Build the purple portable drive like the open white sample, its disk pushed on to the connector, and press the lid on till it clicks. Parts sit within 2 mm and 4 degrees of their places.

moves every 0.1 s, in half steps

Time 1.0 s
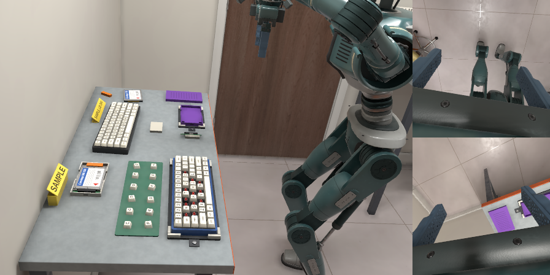C530 R559602611501600499487499401110e590564677 L548586534499600500513500599110e585545469

hold
B503499504
B511497515
B523494529
B535491544
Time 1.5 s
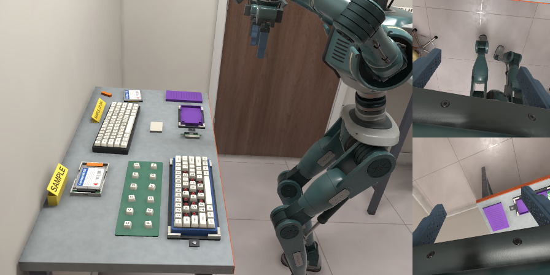C530 R551602607500600499492499400110e582564676 L545586530499600500507500600110e586545468

B544489556
B551488565
B556487571
B558487574
B557487574
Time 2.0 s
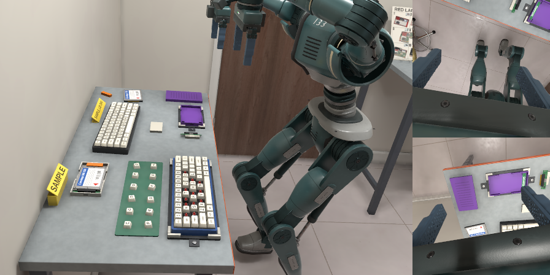C530 R517602589501600499518499402110e532564664 L531586513499600500482500598110e586545462

B555488570
B549489563
B542490554
B532492542
B521495528
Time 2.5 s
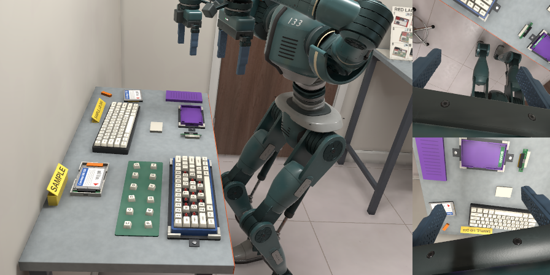C530 R494602568501600500537499407110e491564643 L523586496500600500462500593110e587545458

B510498513
hold
hold
hold
hold
hold
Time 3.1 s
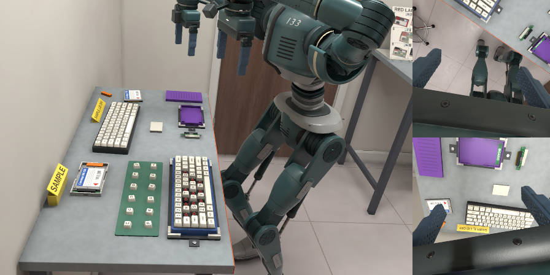C530 R493602567501600500538499408110e487564640 L523586495499600500461500592110e587545457

R502500505501514496496 L507500486
R505500510503530491489 L513500468
R510500514503550486500 L521500450
R513500517502564482492 L524500443
R512500521499572478500 L521500452
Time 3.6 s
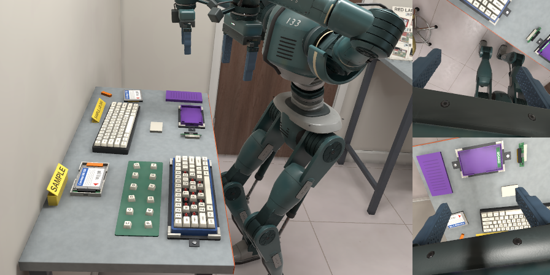C530 R495602569510599500506499400092e487565643 L527586486499600500461500592110e594548454

R512500519498574476492e509506548 L515500467
R511500518493576477500e513506553 L508500484
R511498517491576478492e517510561
R509498516488576479500e522514567
R508498513485576482493e527516570
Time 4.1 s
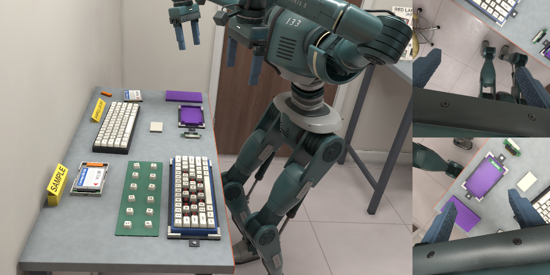C530 R498602574525595481440499420076e491567658 L529586481499600500461500592110e596550452

R506498513484576484500e533514575 L500500500
R504498514481574487492
R502498513478574490500
R501504509479572493497
R503526492485554495500
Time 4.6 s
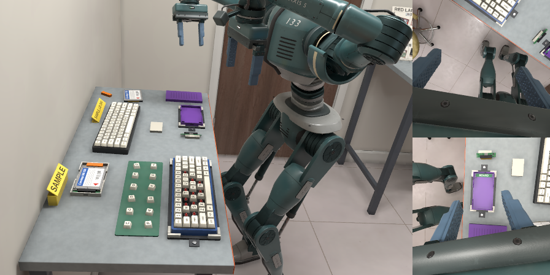C530 R499602577511586451403499476058e502572677 L529586481499600500461500592110e596550452

R503548473491532497500
R502558465494514498500
R502558465
R503554465e478504471
R503554465e477508469
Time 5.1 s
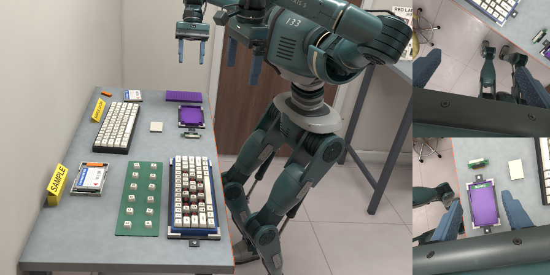C530 R500616569505584446400500491058e499575674 L529586481499600499461500592110e596550452

R502554465e476514464
R501556466
R502554465
R503554465
R503554465
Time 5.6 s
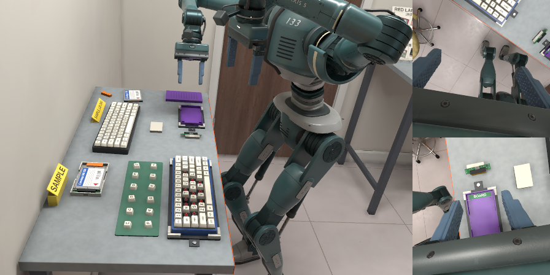C530 R501630560505584446400500491058e493580665 L529586481499600499461500592110e596550452

R503554465
R503554465
R503554467
R501554466e486520459
R503554467
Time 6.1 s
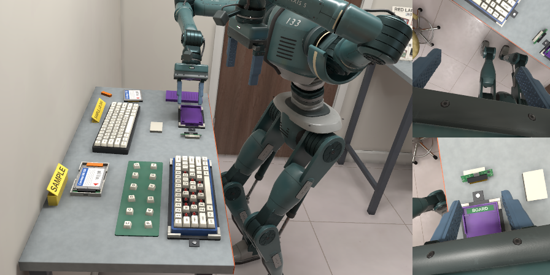C530 R501645550505584446400501491058e488587654 L529586481499600499461500592110e596550452

R503552465
R503552467
R502546471
R501536477
R502518488
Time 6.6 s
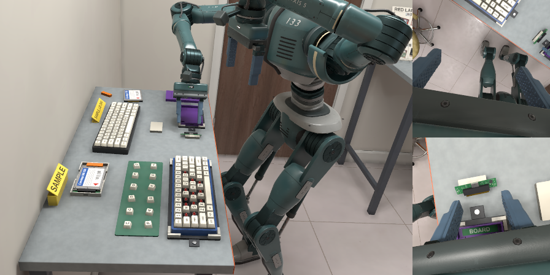C530 R502657543505584445400501491058e487594644 L529586481499600499461500592110e596550452

R501506496
R500500500
hold
R501500498
R506510489496500501500
R513520481492502499500
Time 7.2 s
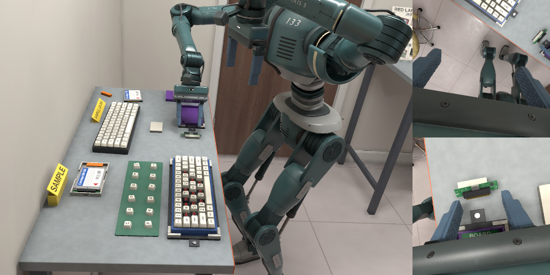C530 R503659541505583444400500491058e487596643 L529586481499600500461500592110e596550452

R511526480
R506522481496500499500
R504514489
hold
hold
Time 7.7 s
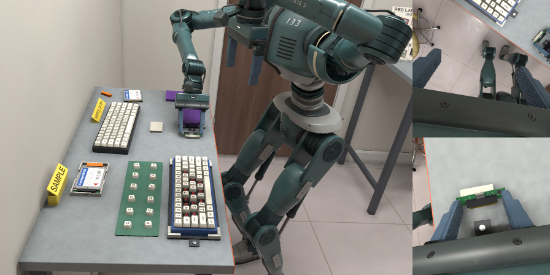C530 R504663537506581442400501492058e487600641 L529586481499600500461500592110e596550452

R500502500500500500483
hold
hold
hold
hold
R496500499499502502496
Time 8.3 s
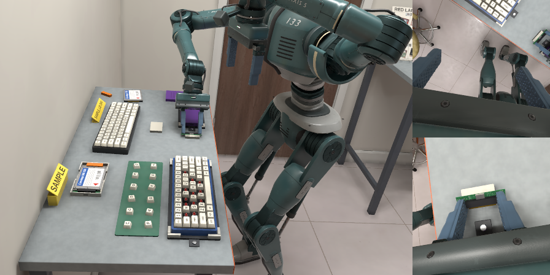C530 R505663537506581442400501491044e487600641 L529586481499600500461500592110e596550452

hold
hold
R500486500
R499470502504500501500e494476500
R499454515516500501500e489452490
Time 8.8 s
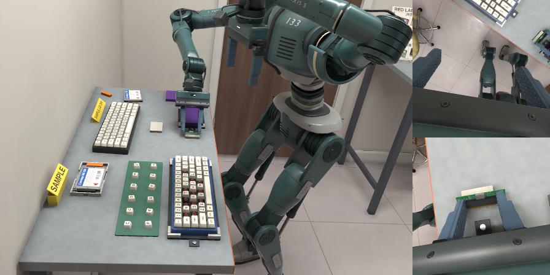C530 R504660537505581442400500492043e487598641 L529586481499600500461500592110e596550452

R500452530531502502500e487438476 L500500500
R499468546547502505500
R501492559559502507500
R498504561559502506500
R498506554553502506500
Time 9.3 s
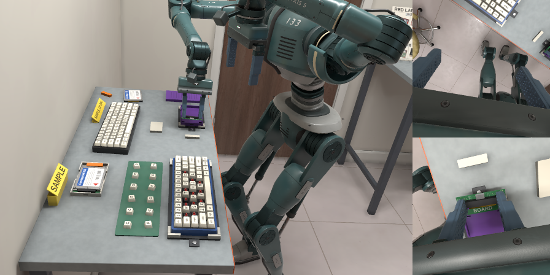C530 R504654550500598480400498493043e484584632 L529586481499600499461500592110e596550452

R500512538539502505500
R499514523524502504500
R501512511512500502500
hold
hold
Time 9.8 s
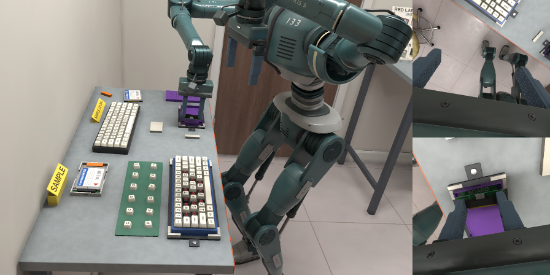C530 R504657555497600501400497493043e484582625 L529586481499600499461500592110e596550452

R500500500
R500502500
R500508500501502498500
R499514502
R500514500
R500512500498500499500
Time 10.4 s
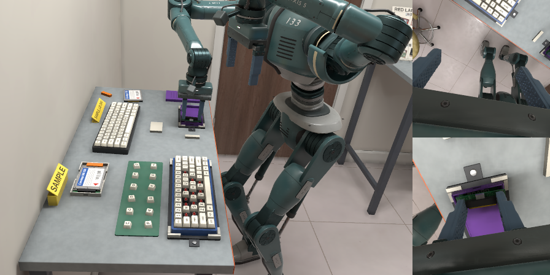C530 R504659555498600501400498494043e484584625 L529586481499600500461500592110e596550452

R503508497
R506504496
R506500494
R504500493
R504500495499502496500
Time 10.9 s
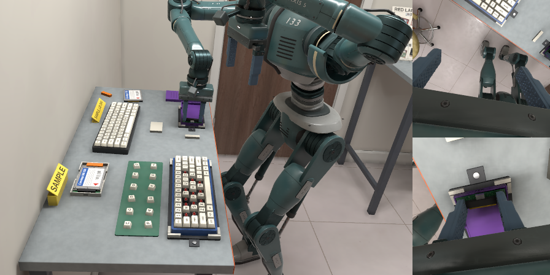C530 R505660555498600501400498494044e484584624 L529586481499600499461500592110e596550452

R503502497499502489500
R501504498499500489500
R501506498499500489500
R501506498
R500506500
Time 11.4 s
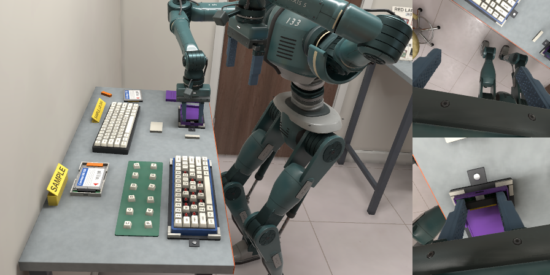C530 R505661555506600501400506495043e484586625 L529586481499600499461500592110e596550452

R500506500
R500508500
hold
hold
hold
R500502500500498500510
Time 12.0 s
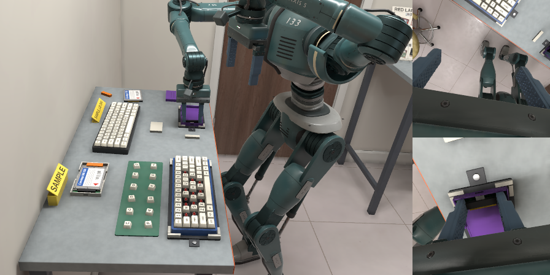C530 R505662555506600501400506495043e484587625 L529586481499600499461500592110e596550452

R500502500500498500505
hold
hold
hold
R500496500
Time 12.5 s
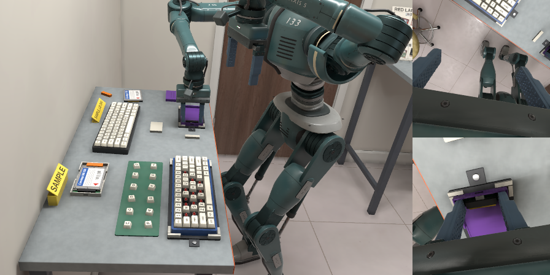C530 R505662555505600501400505494048e484586625 L529586481499600500461500592110e596550452

R500490500500500500490
R500488500499502504500
R501492503499502508490
R499498504499502508490
R499502502499500504490
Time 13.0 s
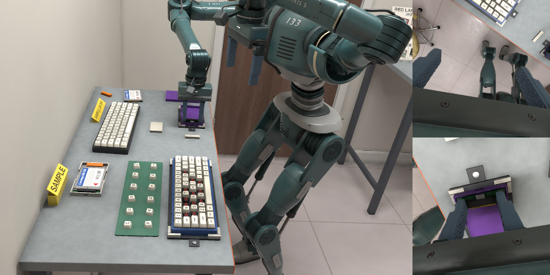C530 R505660555501600500400501496043e484585625 L529586481499600500461500592110e596550452

R500506500500500500500
R500508500
R500508500
R500510500
hold
hold
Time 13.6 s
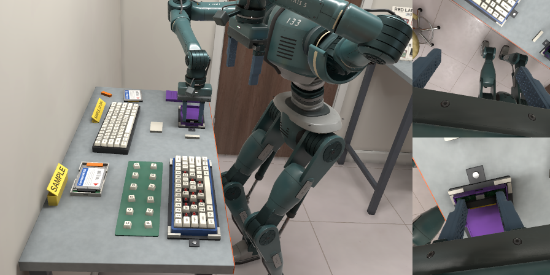C530 R505660555502600500400502495043e484585625 L529586481499600499461500592110e596550452

R500504500499500502507
R501500498
R499500496
R500500494
R501502496
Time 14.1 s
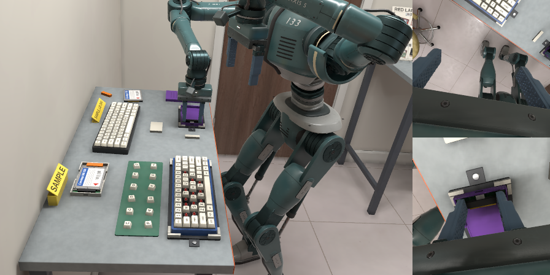C530 R505660555501600500400501495043e484585624 L529586481499600500461500592110e596550452

R501506498
R500508500e500498500
R500506500
hold
hold
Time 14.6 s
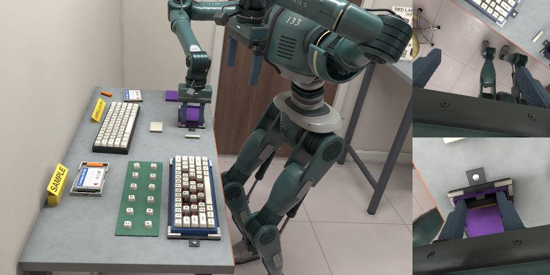C530 R505661555501600500400501495043e484585624 L529586481499600499461500592110e596550452

hold
R500502500500500500510
R499502502500500500505
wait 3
R500500500
hold
hold
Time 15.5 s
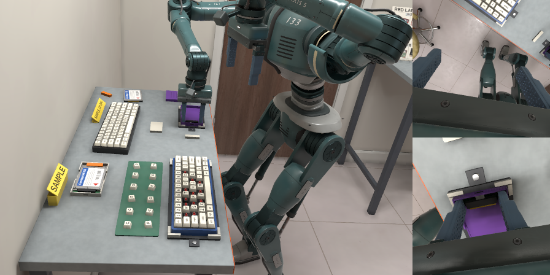C530 R505662555501600500400501495048e484585624 L529586481499600500461500592110e596550452

R500494500
R500490500500500500490
R500490500
R501494503501500498482
R499498502
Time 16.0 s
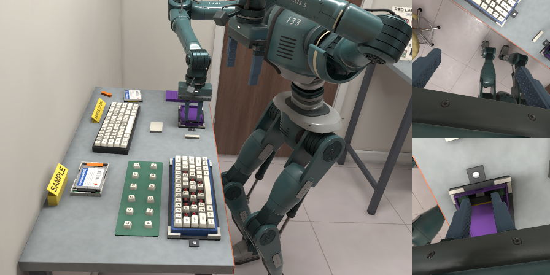C530 R505660555501600500400501495028e484584625 L529586481499600500461500592110e596550452

R499504502
R500506500
R500508500
R500506500
R500506500
hold
